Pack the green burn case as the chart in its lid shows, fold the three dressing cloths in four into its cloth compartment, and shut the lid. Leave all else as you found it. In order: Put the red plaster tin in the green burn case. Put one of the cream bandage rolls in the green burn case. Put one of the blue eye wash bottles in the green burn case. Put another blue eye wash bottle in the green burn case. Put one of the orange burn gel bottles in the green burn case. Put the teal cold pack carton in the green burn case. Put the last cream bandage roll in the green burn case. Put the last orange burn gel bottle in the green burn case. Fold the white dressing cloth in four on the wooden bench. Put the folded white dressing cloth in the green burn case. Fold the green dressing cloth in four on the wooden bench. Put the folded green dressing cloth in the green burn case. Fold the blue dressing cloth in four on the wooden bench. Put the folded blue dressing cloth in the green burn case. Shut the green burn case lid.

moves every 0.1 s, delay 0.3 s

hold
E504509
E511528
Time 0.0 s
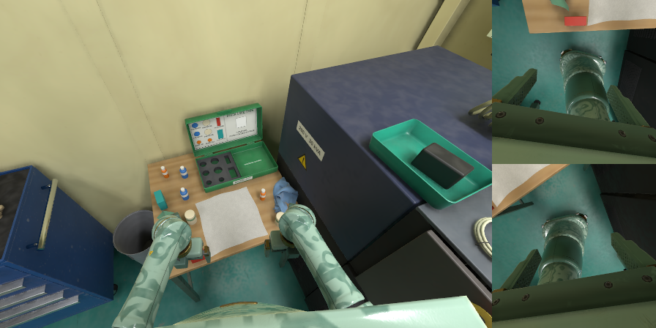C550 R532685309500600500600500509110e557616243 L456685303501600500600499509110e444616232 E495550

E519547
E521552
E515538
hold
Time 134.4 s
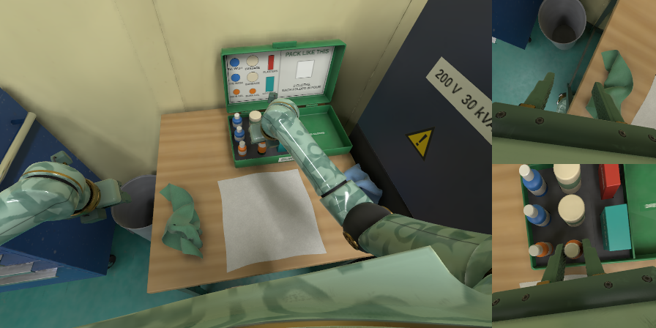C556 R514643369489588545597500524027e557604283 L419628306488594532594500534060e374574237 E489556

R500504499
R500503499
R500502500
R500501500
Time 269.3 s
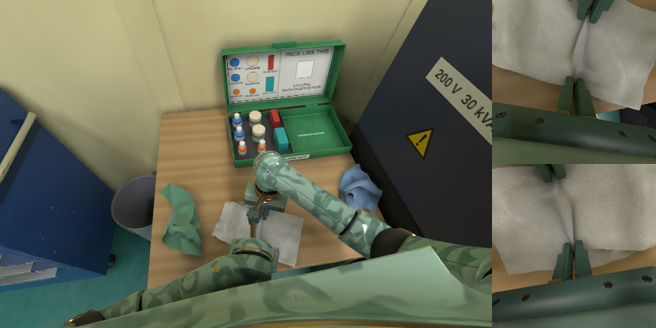C556 R512665311495599485403499524007e569608272 L507663287508595531597500476006e437612239 E489556

hold
R500500500 L500498500500500500508
R501497501 L501496501
R501494502500500500497 L501494502
R501490504e498500501 L501491503
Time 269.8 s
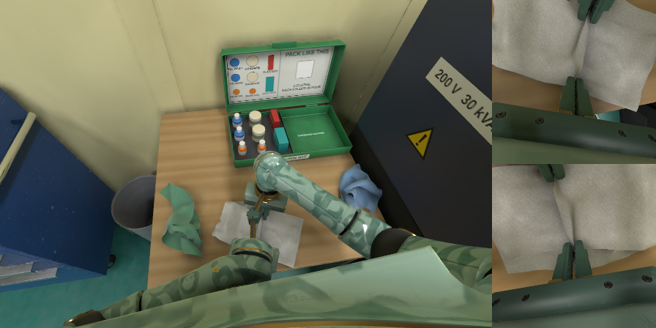C556 R512665311495599485403499524006e569608272 L507663287508595532597500476002e436612239 E489556

R501487505 L501488504
R501486505 L501486504
R501485505 L501486505
R501485505500500499508 L502486505
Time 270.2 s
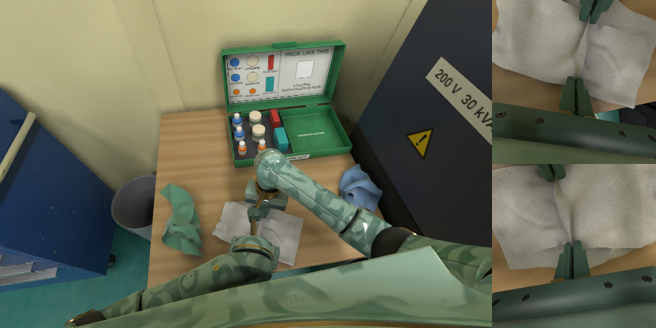C556 R513662312495599484403499524003e569608273 L507661288508595532597500476002e437612239 E489556

R501485505 L502485505
R501485505500500500500 L501486505e504499504
R501486504 L500487504e504499505
R501489503 L500489504
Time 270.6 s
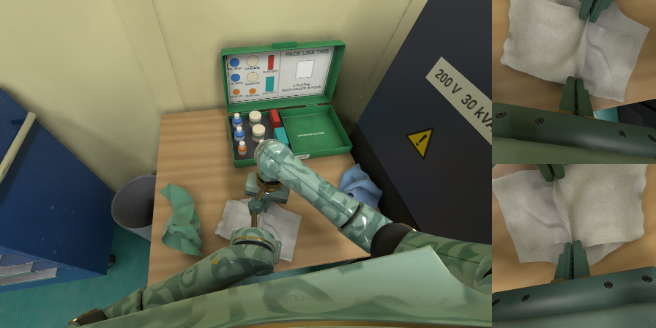C556 R513656314496599485403500524003e569607276 L508654290508595532597500475002e439612240 E489556

R501492503 L501492503
R500494502 L501494502
hold
hold
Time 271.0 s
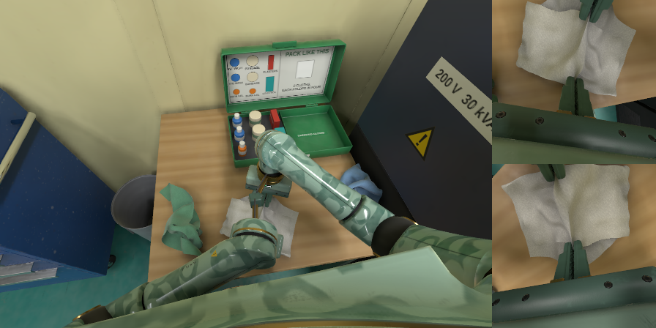C556 R513650316496599485403499524003e570606278 L508649292508595532597500475002e441611241 E489556

hold
R500497501 L500498501500501501500
R501494503501501501500 L499494503
R501489506501502501500 L499489506500501501500
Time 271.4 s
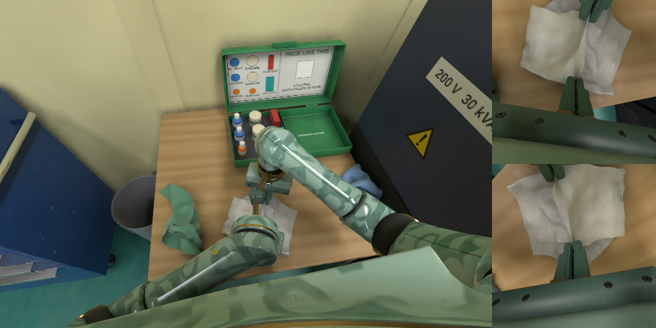C556 R513649316496599484403500524003e570605279 L508648292508595532597500476002e441611241 E489556

R501484508501502502500e501496506 L499485509501502502500
R501479511501503502500 L498481512501503503500
R501477512500503502500 L498478513501503503500
R501476513500503502500e509487519 L497476515501503503500
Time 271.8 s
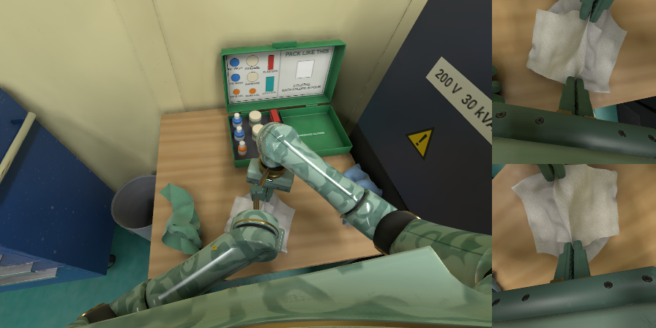C556 R514646318494599485404498526003e571605280 L508645294508595532597501474002e442611242 E489556

R500476513501503503500e512485520 L498476515501504503500
R501476514502505504500 L497477515501505503500
R500477514502506504500 L495478516502505504500e507495513
R499478514502507504500 L493478517503507505500e502494515
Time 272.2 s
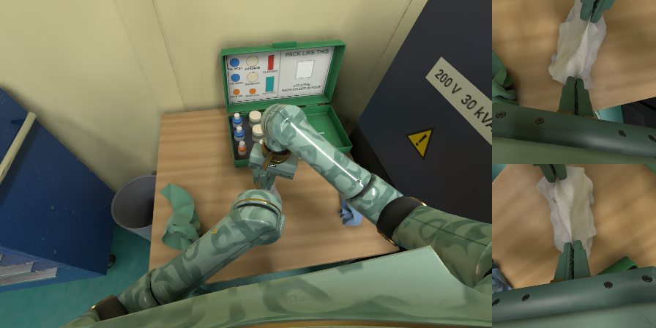C556 R514637323490599487405495530003e573601285 L507636300505594533595505469002e446610244 E489556

R498479514504509505500 L491479519504509506500
R497479515505511506500 L490479521506511506500
R497480515506512507500 L489480522507512506500
R496480515507513507500 L487481522507513507500
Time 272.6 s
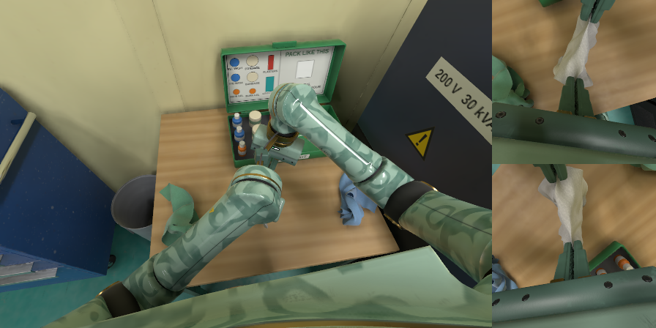C556 R514627329484598491408488538003e576596291 L504627307503593536591512461002e449608250 E489556

R497481516507514507500 L487481522506513507500
R497481516507514507500 L488480522506513507500
R497481516506513508500e496504497 L488480522507513507500
R496480515506513508500e494504497 L488480522507513507500
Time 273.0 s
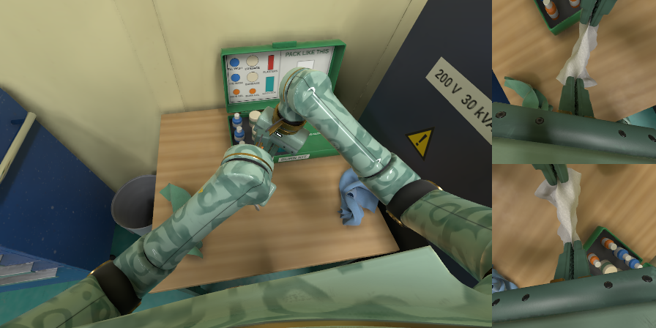C556 R512619336474596504419476553003e577595292 L499619316501590544581525447002e446605257 E489556

R497480515507513507500 L488481522507513507500
R498482514507512506500 L489482520506512506500
R498485512505510505500 L491485516505510505500
R498489509504507504500 L493489512503507503500
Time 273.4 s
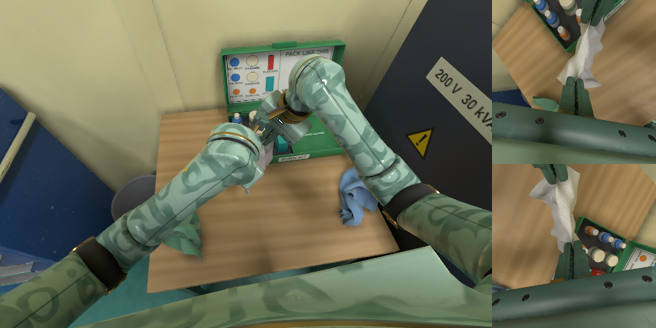C556 R511611343466592518433462564003e576596291 L495610325501586552567538436002e439600266 E489556

R499493506503505502500 L496492508502504502500
R500496502 L498496504501502501500
R500498500
hold
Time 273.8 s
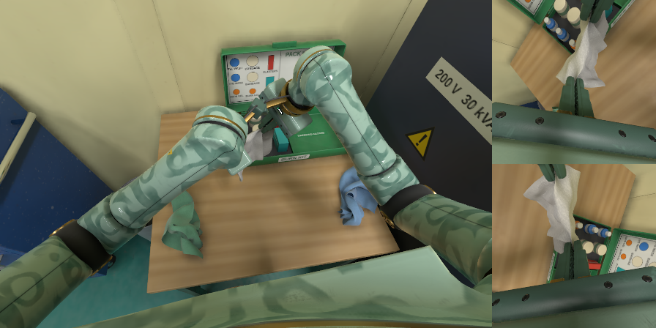C556 R510605347463588529445454569003e575597291 L491605332503582557555546430002e433594272 E489556

R500500500500500501500
hold
R500500499500500500500
R500499499
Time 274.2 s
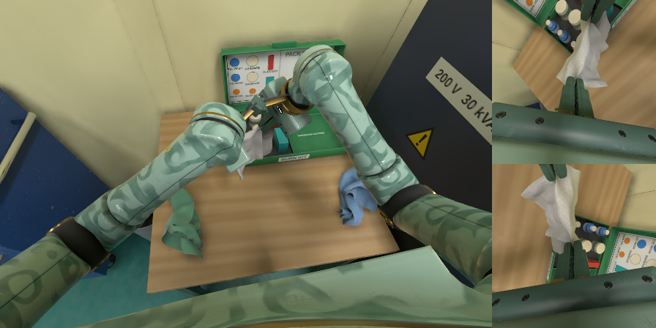C556 R510605348463588530446453570003e574597291 L491605333503582557554547430002e432593273 E489556

hold
hold
hold
hold
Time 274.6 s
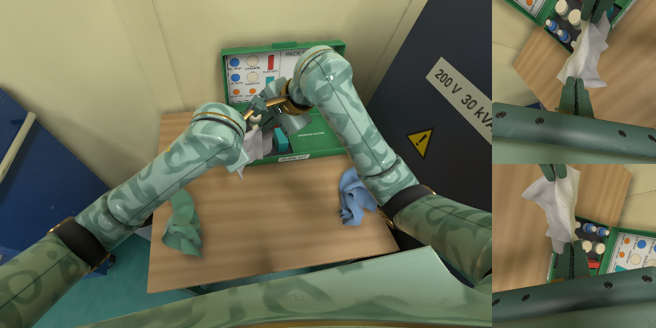C556 R510605348463588530446453570003e575597291 L491605332503582557554547430002e432594273 E489556

R500500500
hold
hold
hold
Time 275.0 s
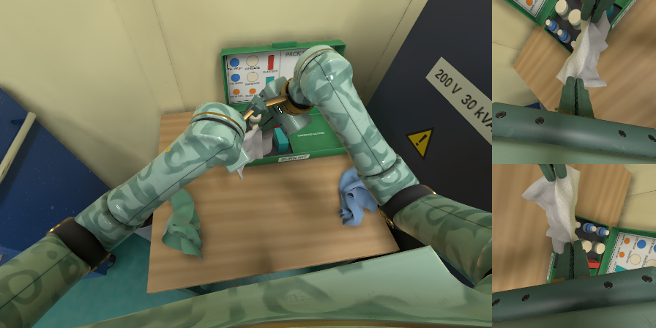C556 R510605348463588530446453570003e575597291 L491605332503582557554547430002e432594273 E489556

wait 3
R499499503501501500500 L498499503501501501500
R498499507502502501500 L497499507502502501500
R495498512504503501500 L495498514504502501500
R493498517506504502500e488503499 L493497520506503501500
R491497522508505502500e486503500 L490497525507505502500
R491497526509506502500e486502501 L489497528507506502500
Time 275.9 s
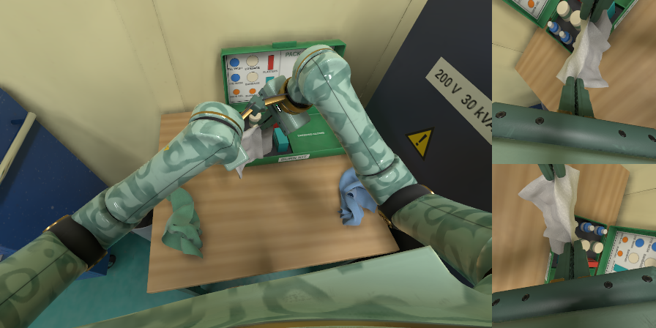C556 R510605350463587533447451570003e574597291 L490605335503581558553548430002e431593273 E489556

R490496527509506503500e487500502 L488496530508506502500
R490496527509506503500e489499503 L489495530508506502500
R490496527510506503500e490499503 L489496530508506502500
R491496528510506503500 L489496530508505502500
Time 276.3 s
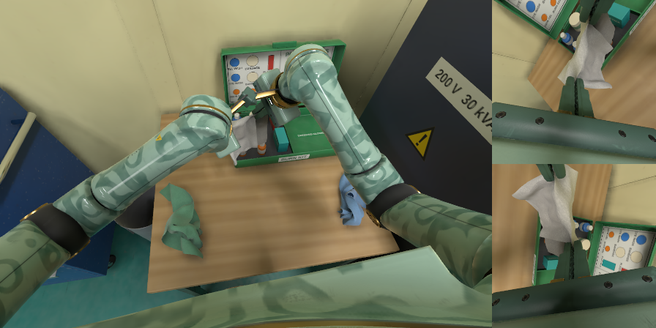C556 R506604360463582544454443568003e569598291 L486603345505575566547556432002e425588277 E489556

R490496528510506503500 L488496531509505502500
R490496527509506503500 L488496531509506502500
R490495526509506503500 L488496530508506502500
R491495526510506503500 L489495529508506502500
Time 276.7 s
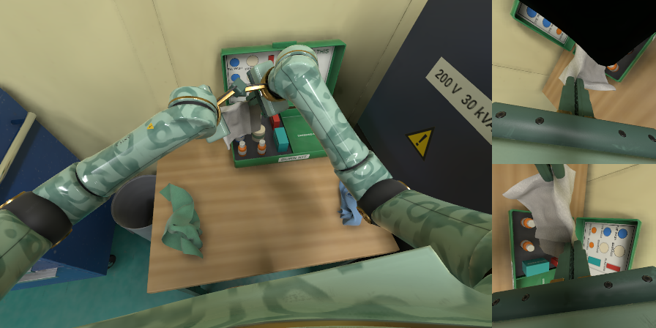C556 R502602371465574557461433563003e564597293 L482602358508568573540565435002e419583279 E489556

R492496524509506502500 L490496526507505502500
R493497521507505502500 L492497522506504502500
R495497514505504502500 L494498516505503501500
R497498509504502501500 L496498510504502501500
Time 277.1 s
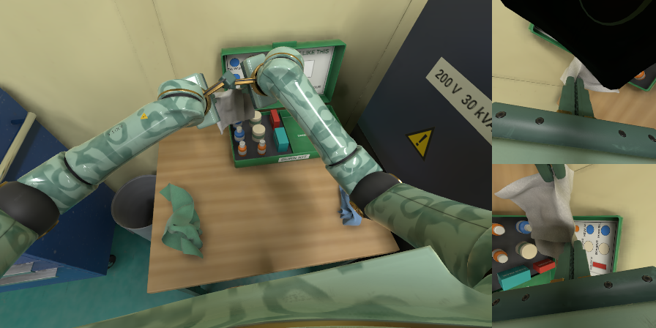C556 R498601383467565569469424557003e560595296 L477601371512560579533573440002e415579281 E489556

L498498504
hold
hold
hold
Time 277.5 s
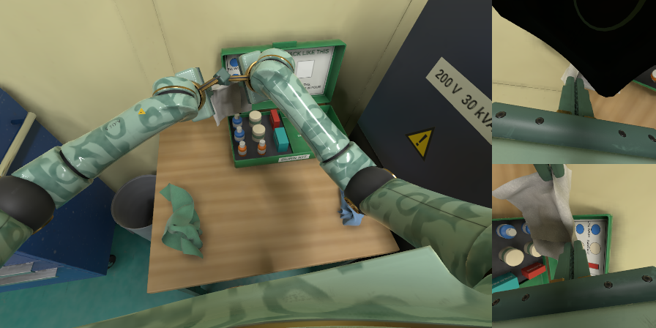C556 R496600388470559574473420553003e558594297 L475600377514555583529577444002e414577282 E489556

hold
R500499500
hold
hold
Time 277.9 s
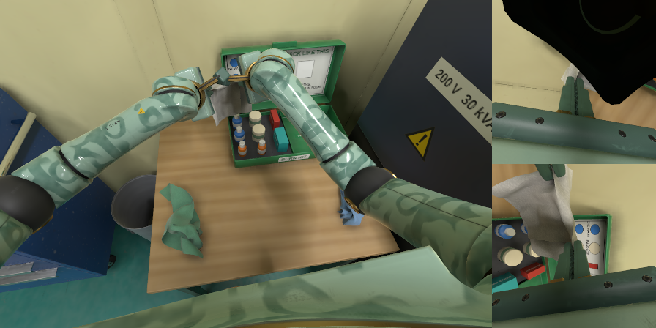C556 R496600388469559575473420553003e558594297 L474600377514555583529578444002e414576282 E489556

hold
hold
hold
hold
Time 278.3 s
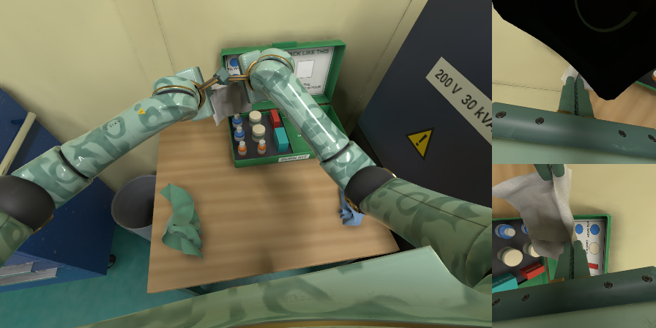C556 R496600388470559575473420553003e558593297 L475600377514555583529577444002e414576282 E489556

hold
hold
hold
R498500498 L498500499
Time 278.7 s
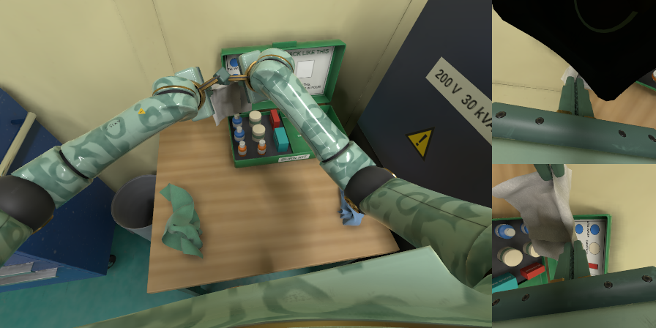C556 R496600388469559575473420553003e558593297 L475600377514555583529577444002e414576282 E489556

R495500497 L495500497
R491499495 L491500495
R488499494 L488499494e486497496
R486499493 L486499494e485497495
R487499494 L487499494
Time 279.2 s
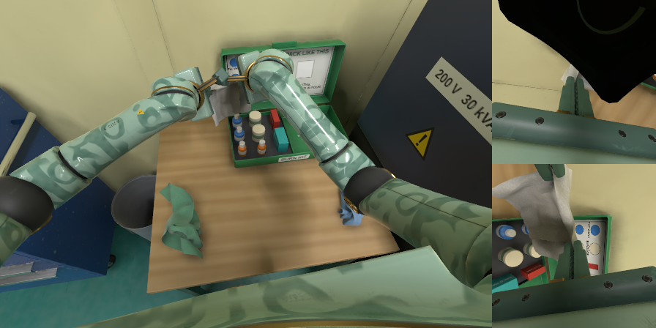C556 R495600388470559575473420553003e556594297 L473600376514555583529577444002e412577281 E489556

R490499495 L490500495
R493499496 L493500496
hold
R499500499
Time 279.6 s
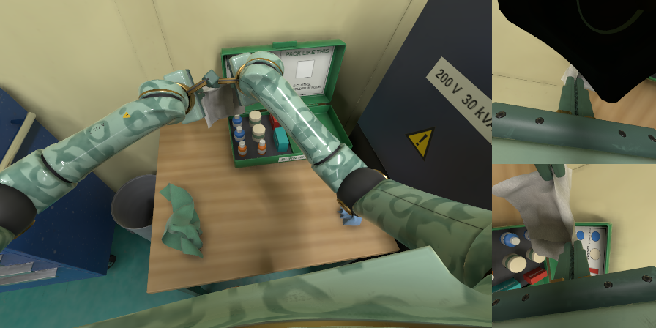C556 R490600385469559575473420553003e553594297 L468600374514555583529578444002e407576279 E489556

hold
hold
hold
hold
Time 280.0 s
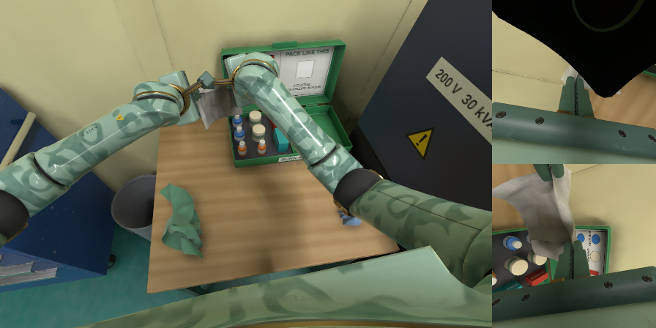C556 R488600385470559575473420553003e552594296 L467600374514555583529577444002e406576279 E489556

Re494503495
Re487506491
Re484507489
hold
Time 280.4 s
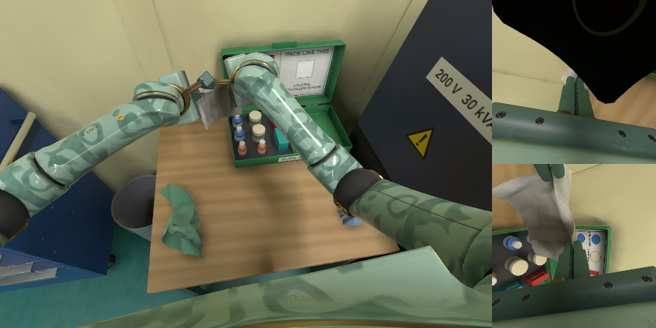C556 R488600385469559575473420553003e552594296 L467600374514555583529577444002e406576279 E489556

hold
hold
hold
hold
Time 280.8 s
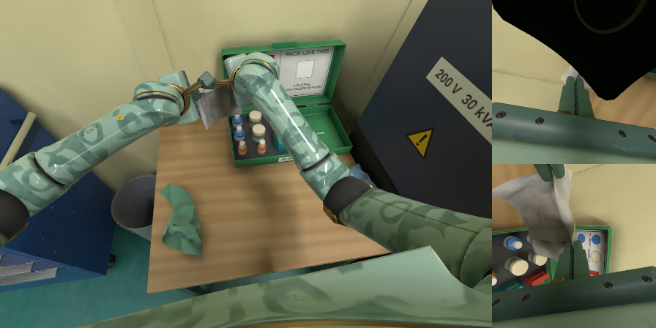C556 R488600385469559574472420553003e547596293 L467600374514555583529577444002e407576279 E489556

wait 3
B500498499
B500490493
B500477485
R504500500500500501500 B499464477
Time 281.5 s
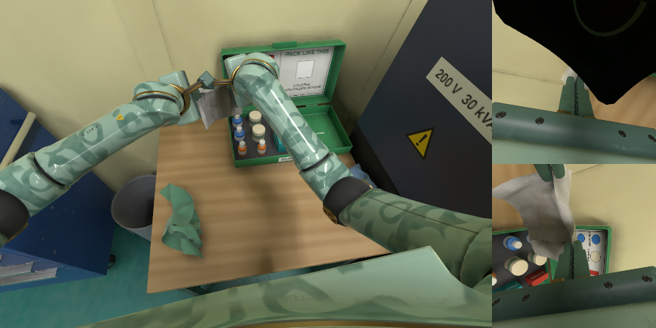C556 R488600385470559575473420553003e548596293 L467600374514555583529577444002e407576279 E489556

B499457472
B499458472
B499466478
B499480487
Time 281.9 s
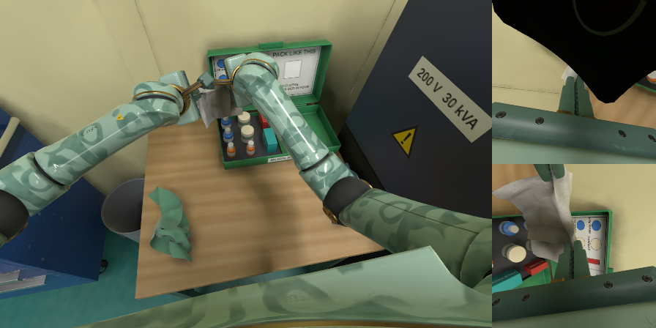C556 R489600385470559575473420553003e548596293 L467600374514555583529577444002e407576279 E489556

B501492490
B503499480
B506501464
B509501450
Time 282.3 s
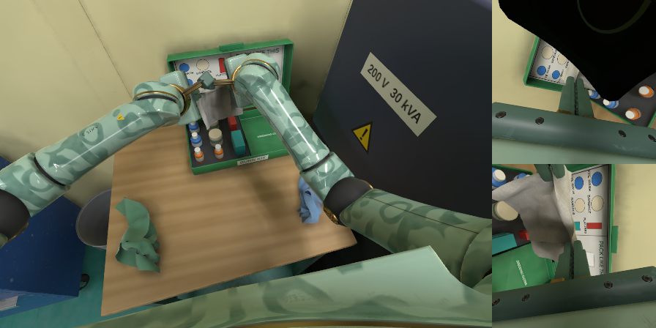C556 R488600385469559574473419553003e546596293 L466600374514555582529578444002e405576278 E489556

B510500446
B508500451
B505501465
B502501484
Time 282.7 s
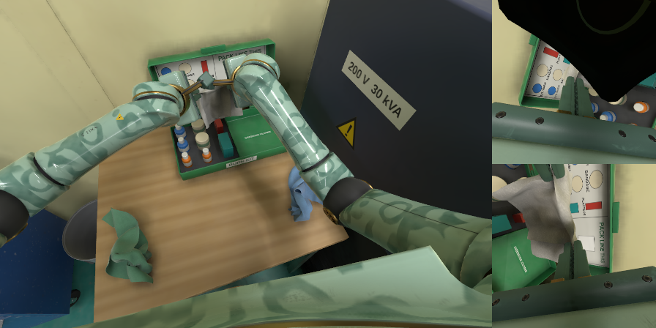C556 R488600385469559575473419553003e548596293 L467600374514555583529577444002e406576279 E489556

hold
hold
hold
hold
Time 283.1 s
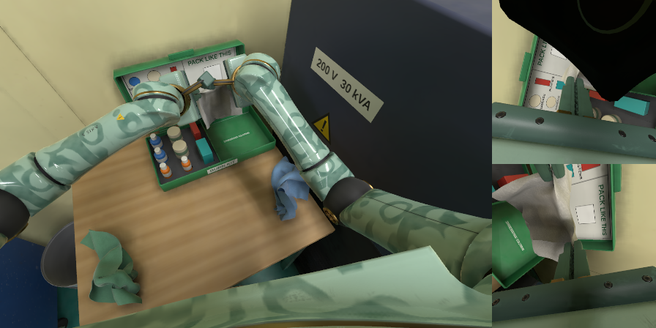C556 R488600385469559575473419553003e547596293 L467600374514555583529577444002e406576279 E489556

hold
hold
hold
hold
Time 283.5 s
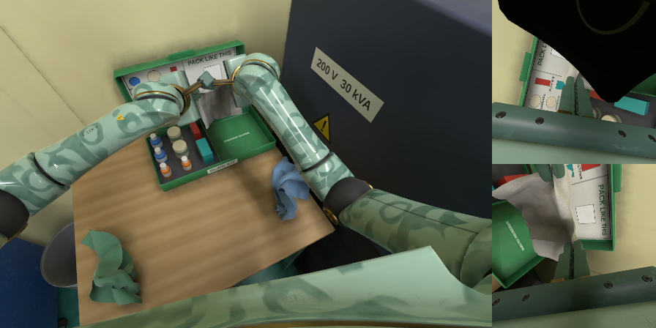C556 R488600385469559575473419553003e547596293 L467600374514555583529577444002e406576278 E489556

hold
hold
hold
hold
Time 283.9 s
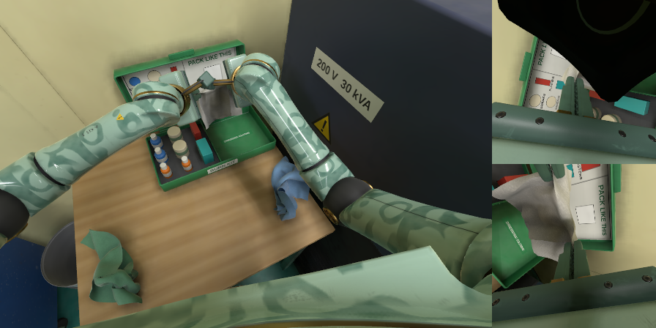C556 R488600385469559575473419553003e547596293 L467600374514555583529577444002e406576279 E489556

hold
hold
hold
hold
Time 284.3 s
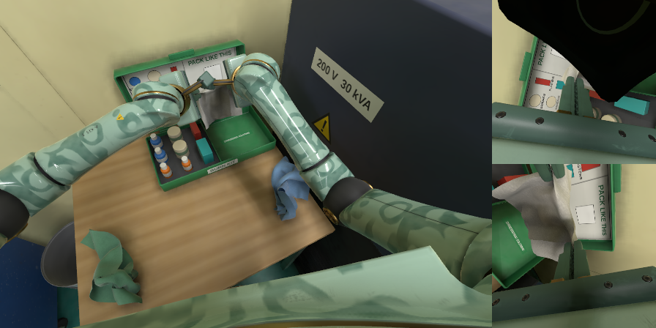C556 R488600385469559575473419553003e547596293 L467600374514555583529577444002e406576279 E489556

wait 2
R500500499 L500500500
R500506500e505505503 L500506500e504515497
R500515500e509513507 L500515499e508532495
R500523500e510520508 L500523499e509542494
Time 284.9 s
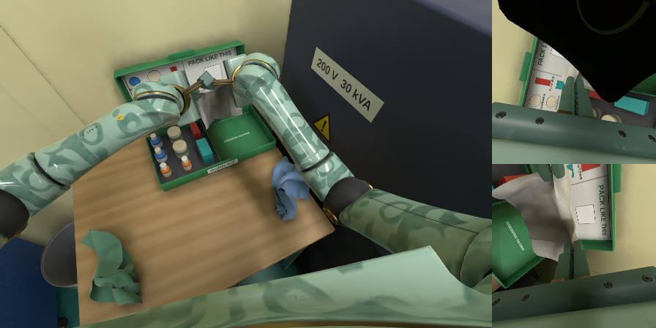C556 R488600385469559575473419553003e547596293 L467600374514555583529577444002e406576279 E489556

R500522500e509521508 L500522500e509541496
R500517499e508519508 L500518500e509536497
R501508499e507510507 Le509526497
Re505502505
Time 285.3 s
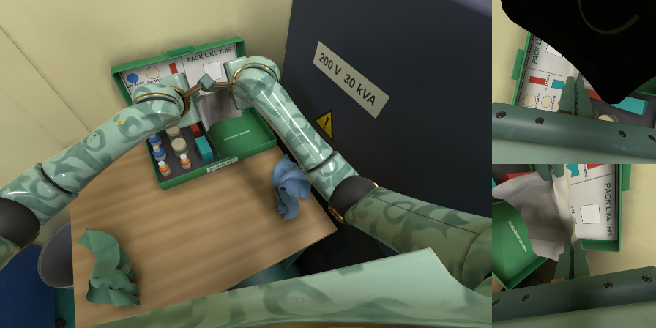C556 R489601383470559575473419553003e551596294 L467601372514555582529577443002e409582276 E489556

hold
hold
hold
hold
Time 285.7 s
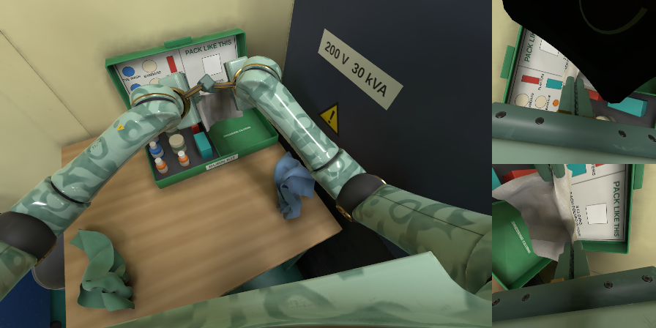C556 R489600382469559575473419553003e554595295 L467599371514555583529578444002e413586273 E489556

hold
hold
hold
hold
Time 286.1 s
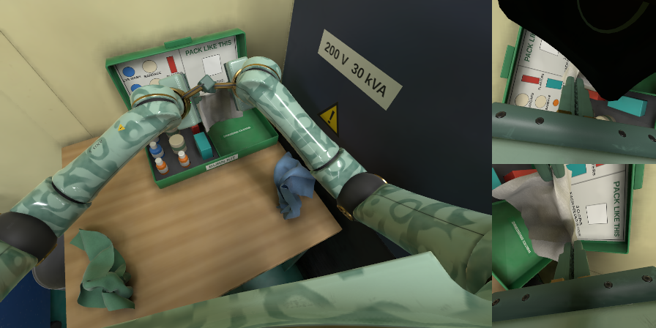C556 R489600382469559575473419553003e554595295 L467600371514555583529578444002e413587273 E489556

hold
hold
hold
hold
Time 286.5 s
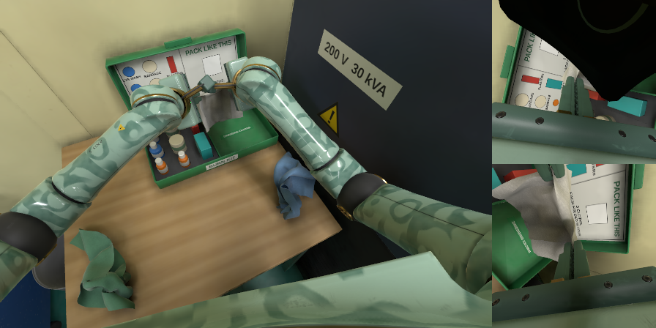C556 R489600382469559575473419553003e554595295 L467600371514555583529578444002e413587273 E489556

hold
hold
Re490504493
Re483507488
hold
Re493503496
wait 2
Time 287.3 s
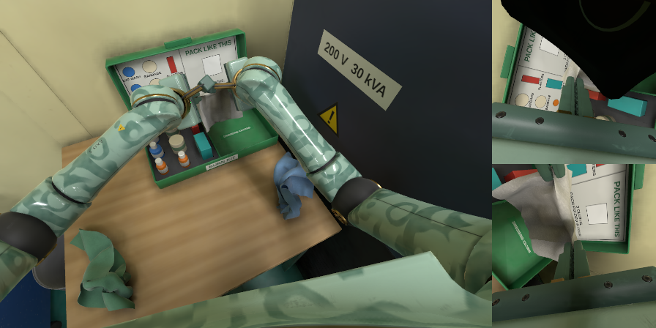C556 R489600382469559574473420553003e550597292 L467600371514555583529578444002e413587273 E489556

hold
hold
hold
hold
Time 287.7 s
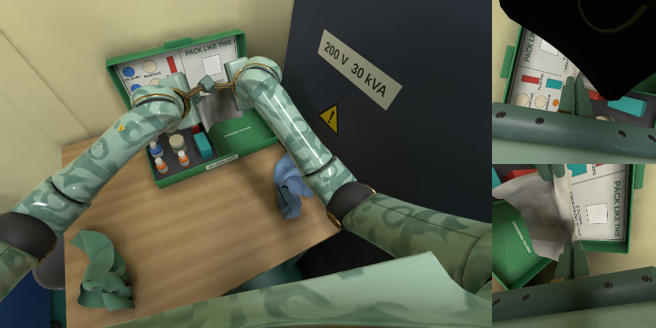C556 R489600382469559575473420553003e549597291 L467600371514555583529578444002e413587273 E489556

hold
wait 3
R500500502 L500501502
R499502505501501500500 L499503505
R499505509502502500500 L499505509501500500500
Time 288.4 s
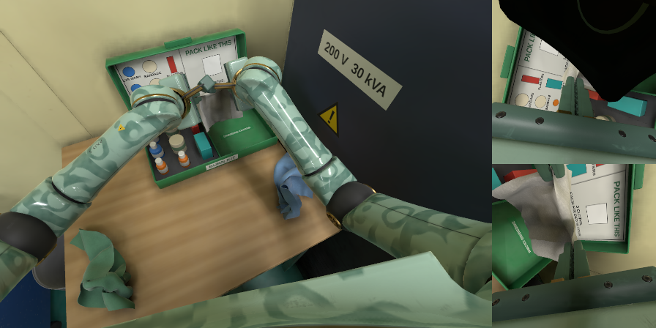C556 R489600382469559575473419553003e549597291 L467600371514555583529578444002e413587273 E489556

R499508512503502500500 L499507512
R499509515503503500500 L499509516502501499500
R499511518504504500500 L499511518502501499500
R498511519504504501500 L498512519502501499500
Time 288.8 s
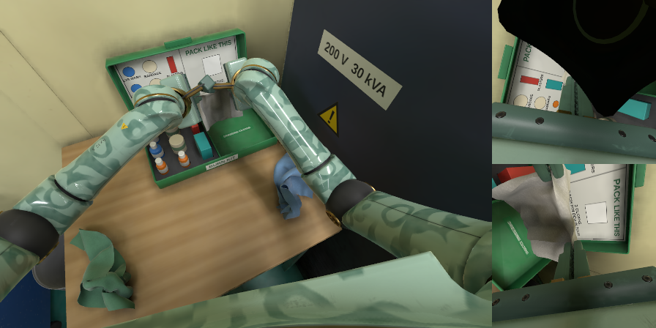C556 R489602384471558576474419552003e549597292 L467602373514554583529578444002e413586273 E489556

R498511519504503501500 L498512519502501499500
R499511519504503500500 L498511519502501499500
R499511519504503500500 L498511520502501499500
R498511519504504500500 L499511520502501499500
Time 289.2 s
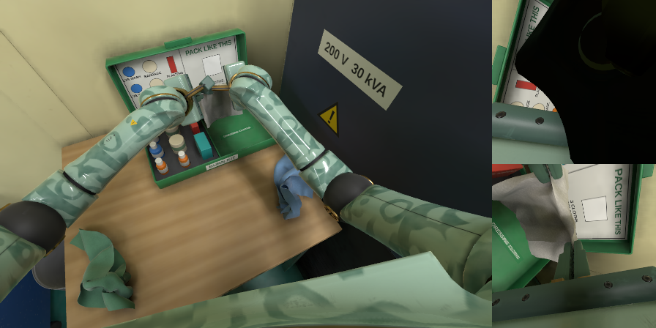C556 R488606392474554580477416549003e547595294 L467607381516552584529579446002e416585276 E489556

R498511519504504501500 L498512519
R499511518503504501500 L499512517502500500500
R499512516502503501500 L499512515
R499512512501503502500 L499512512501501500500
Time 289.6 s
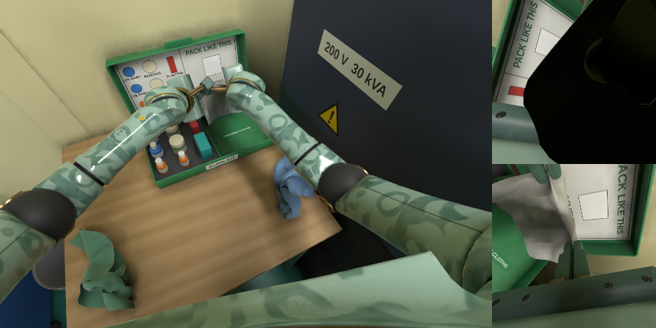C556 R487611400478549584479413545003e544591297 L466612390518550585530580447002e420582279 E489556

R500513507499504504500 L499512508
R500513503498504506500 L500513504
R500513500497503507500 L501513500499500500500
R500512499496502506500 L500513499
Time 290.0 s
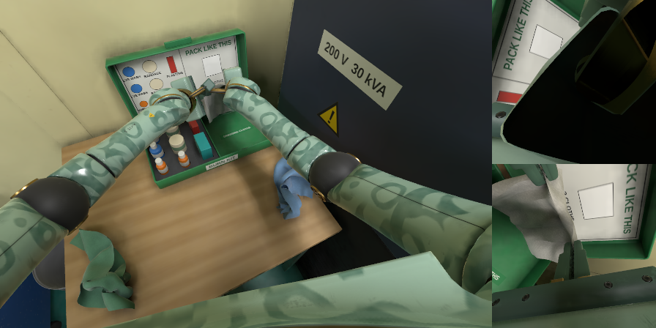C556 R487618407481547586485412545003e539586301 L465618396518548586529580448002e427579283 E489556

R500510499496502505500 L500511499499501500500
R500507499497502504500 L500507499499501500500
R501504499 L500504499
hold
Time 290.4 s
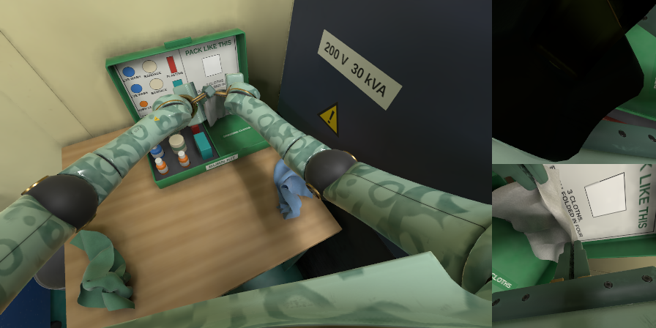C556 R487622407480550585493413549003e538585301 L465623397519549585529580448002e429579284 E489556

hold
R500500500500500501500
hold
hold
hold
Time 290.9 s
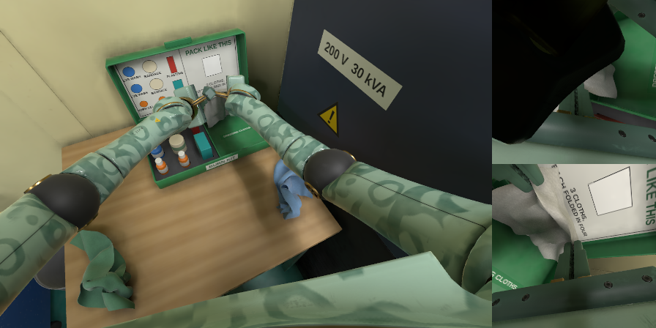C556 R487624407480551584496414551003e537585301 L465624397519550585529579447002e430579284 E489556

hold
L501499499
R501499499
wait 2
R500499500
hold
